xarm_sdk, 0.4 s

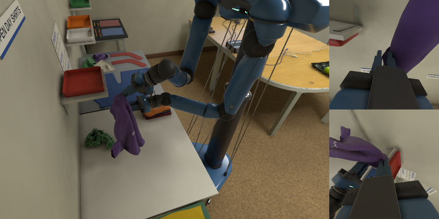R 584 74 489, 75 -30 -59, 59 -11 80, 3. L 595 30 360, 100 4 0, -4 100 0, 16. Base. Camera 652 769 1023, -25 -69 -68, -95 32 3
right.set_servo_cartesian([584.0, 74.1, 488.5, 126.5, 5.2, 72.3])
right.set_gripper_position(24)
left.set_servo_cartesian([595.3, 29.6, 359.5, 55.2, 89.7, 57.5])
left.set_gripper_position(145)
base.move(0.0, 0.0, 0.0)

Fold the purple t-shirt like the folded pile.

right.set_servo_cartesian([583.7, 74.2, 488.8, 126.5, 5.1, 72.3])
right.set_gripper_position(2)
left.set_servo_cartesian([595.6, 29.6, 360.0, 55.7, 89.7, 57.9])
left.set_gripper_position(0)
base.move(0.2, 0.2, 0.0)
